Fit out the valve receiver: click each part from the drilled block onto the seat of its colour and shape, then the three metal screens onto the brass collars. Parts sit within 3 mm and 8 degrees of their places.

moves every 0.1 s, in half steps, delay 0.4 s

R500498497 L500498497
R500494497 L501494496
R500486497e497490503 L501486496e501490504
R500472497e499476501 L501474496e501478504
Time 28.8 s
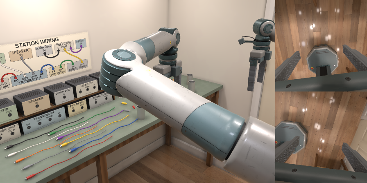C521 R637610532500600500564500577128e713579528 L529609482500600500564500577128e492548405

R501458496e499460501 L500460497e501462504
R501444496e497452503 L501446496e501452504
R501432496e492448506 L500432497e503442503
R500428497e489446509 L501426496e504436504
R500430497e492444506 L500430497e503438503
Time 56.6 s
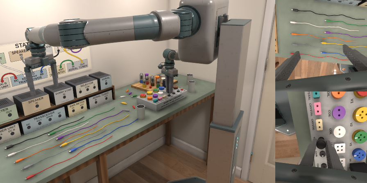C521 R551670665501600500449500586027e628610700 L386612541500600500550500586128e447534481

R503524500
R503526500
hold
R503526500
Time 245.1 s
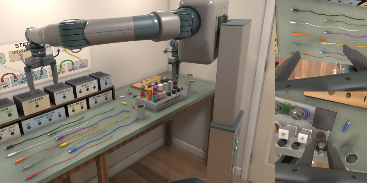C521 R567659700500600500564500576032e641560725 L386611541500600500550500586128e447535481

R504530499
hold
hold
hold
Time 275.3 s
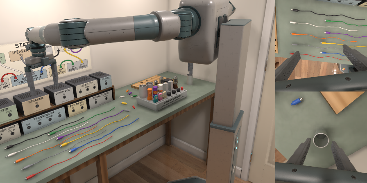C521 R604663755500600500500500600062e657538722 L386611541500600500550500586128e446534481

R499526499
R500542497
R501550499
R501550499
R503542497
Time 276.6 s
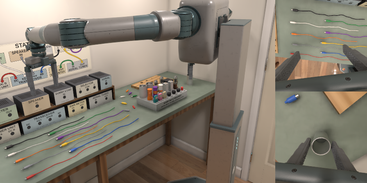C521 R604675755500600500500500600062e652544724 L386611541500600500550500586128e447534481

R501498499500500500490
R501494499500500500490
R501480499500500500490
R500458500
R499428499
R500402497
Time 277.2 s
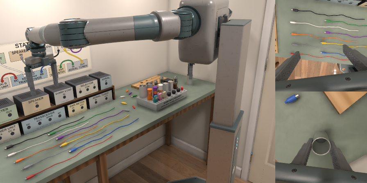C521 R604675755500600500500500600050e652544724 L386611541500600500550500586128e446534481

R500378494e547444476 Le496502504
R493364490e552444473
R476364473e547456473
R454374455
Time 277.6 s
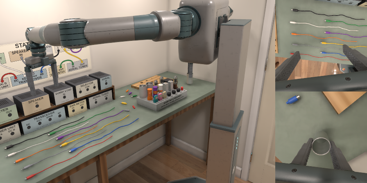C521 R603668755500600500500500600050e655539722 L386611541500600500550500586128e446534481

R432398433
R415420418
R405440409
R396454403
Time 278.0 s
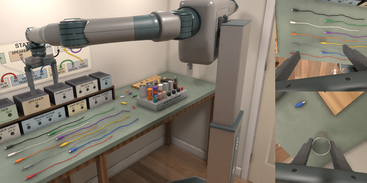C521 R601648753500600500500500600050e663531718 L386611541500600500550500586128e446534481

R393466400
R393476397
R392484396
R392488396
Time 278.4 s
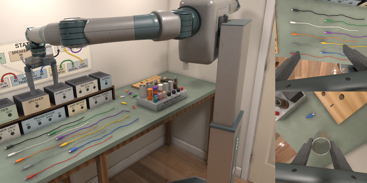C521 R588636741500600500500500600050e661532719 L386611541500600500550500586128e446534481

R392490396
R392490396
R390492395e376564535
R389492396e366562530
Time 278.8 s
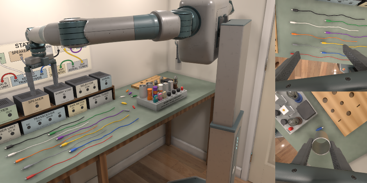C521 R571632726501600500500500600050e651539725 L386611541500600500550500586128e446534481

R392492396e357556525
R393494397
R399500403
R408508411
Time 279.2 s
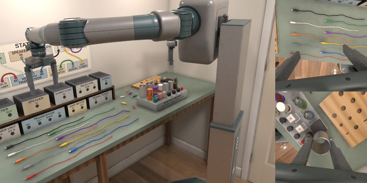C521 R554631710501600500500500600050e633549730 L386611541500600500550500586128e446534481

R429520433
R452530452
R476526473
hold
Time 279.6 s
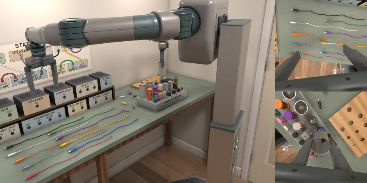C521 R537631695501600500500500600050e611558732 L386611541500600500550500586128e447534481

hold
hold
R501500499
hold
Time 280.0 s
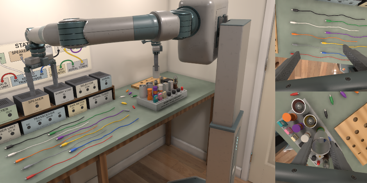C521 R529635687501600500500500600050e602563731 L386612541500600500550500586128e447534481

hold
hold
hold
hold
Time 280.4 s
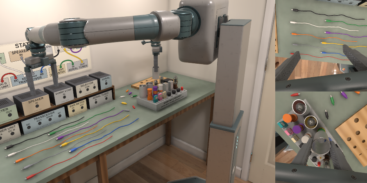C521 R529635687500600500500500600050e602563731 L386611541500600500550500586128e447534481

hold
R503514500
R503532500
R503554500
R503568500
R501574501
R503576500
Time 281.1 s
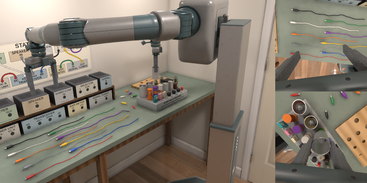C521 R529636687500600500500500600050e602563731 L386611541500600500550500586128e447534481

R503570500
R501558499
R501544499
R501530499
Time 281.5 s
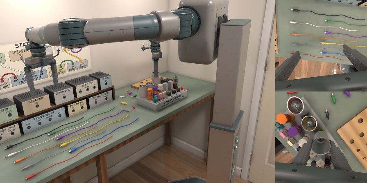C521 R529648687501600500500500600050e602569729 L386611541500600500550500586128e447534481

R503524500
R503520500
R503520500
R503522500
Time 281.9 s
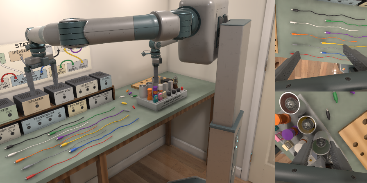C521 R529656687500600500500500600050e602573728 L386611541500600500550500586128e447534481

R503524500e494506497
R503526500
R503526500
R503532500
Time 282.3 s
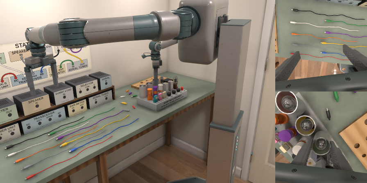C521 R529660687500600500500500600050e602574727 L386611541500600500550500586128e447534481

R501532501
hold
R503530500
R503526500
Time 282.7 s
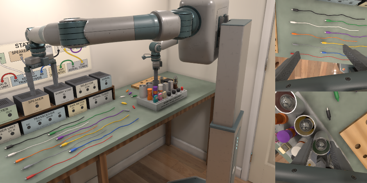C521 R529661687500600500500500600050e602574727 L386611540500600500550500586128e446534481

hold
hold
R503510500
R503498500
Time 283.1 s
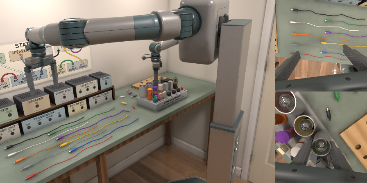C521 R529662687500600500500500600050e601575727 L386612541500600500550500586128e446534481

R503496500
hold
hold
hold
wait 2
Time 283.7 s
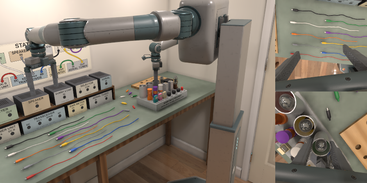C521 R529662687500600500500500600050e602575727 L386612541500600500550500586128e446534481

R503496500500500500510
R503496500500500500509
R503494500
R503480500
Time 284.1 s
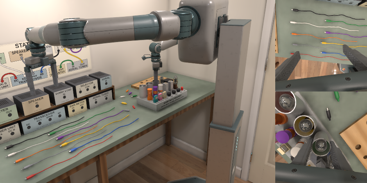C521 R529662687500600500500500600050e602575727 L386611541500600500550500586128e447534481

R503456500
R506424503
R509396508
R516374515
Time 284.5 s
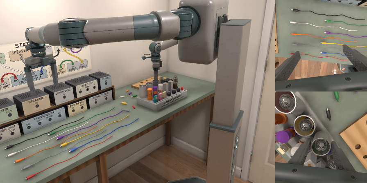C521 R529661687500600500500500600059e602574727 L386611541500600500550500586128e447534481

R526364528500500500540
R541372546500500500540
R556390563500500500540
R561424569499500499539
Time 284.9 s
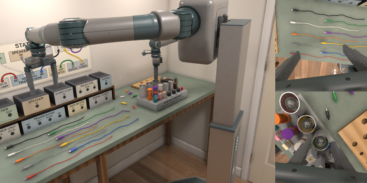C521 R530650688500600500500500600059e604568729 L386611541500600500550500586128e447534481

R560454565
R544478546
hold
hold
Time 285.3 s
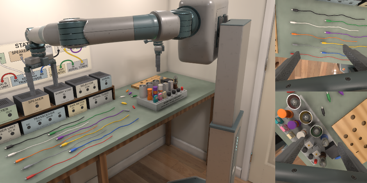C521 R534633694499600500500500600099e611559732 L386612541500600500550500586128e447534481

hold
hold
hold
hold
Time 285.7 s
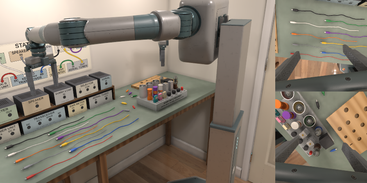C521 R542627702500600499500501600128e622553732 L386611541500600500550500586128e447534481

hold
hold
hold
hold
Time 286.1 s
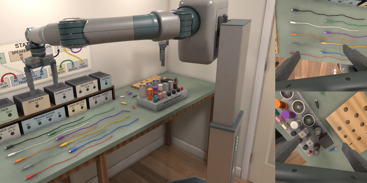C521 R542627702500600500500500600128e622553732 L386612541500600500550500586128e447534481

hold
hold
hold
hold
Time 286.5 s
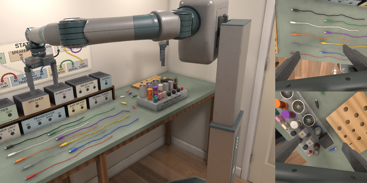C521 R542627702500600500500500600128e622553732 L386611541500600500550500586128e447534481

hold
hold
hold
hold
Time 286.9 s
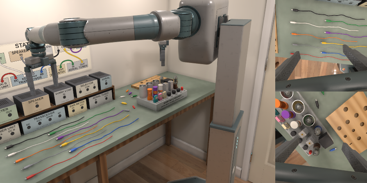C521 R542627702500600500500500600128e622553732 L386611541500600500550500586128e447534481

done
